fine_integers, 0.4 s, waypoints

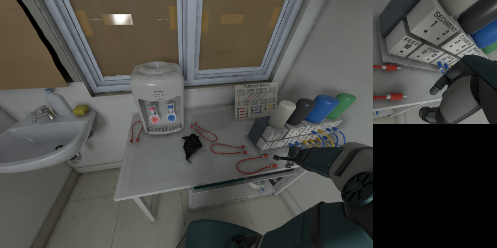R 447 -233 850, 6 -18 -98, 91 -38 13, 14, tips 15 26 124, 15 68 126, 6 43 74. Base. Camera 22 190 1397, 73 15 -66, 20 -98 0
44709,-23285,85033,24667,16250,-724,1427,1498,2621,12394,1525,6750,12562,624,4346,7441,0,0,0

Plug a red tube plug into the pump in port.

47158,-22039,82730,19837,19535,-3684,1424,1481,2609,12394,1474,6711,12532,619,4340,7445,1,0,14
